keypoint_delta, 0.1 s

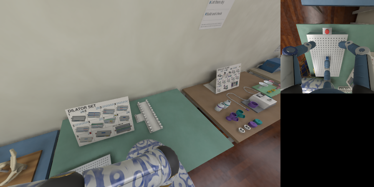R -464 608 -39, 0 100 -1, 15 1 99, 70, tips 0 -43 146, 37 21 145, -37 21 145. Base. Camera 769, 0 70 72, 100 0 0

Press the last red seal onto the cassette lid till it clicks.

R502491501502499504501499495t500500500i499500500m500500500 B500500500
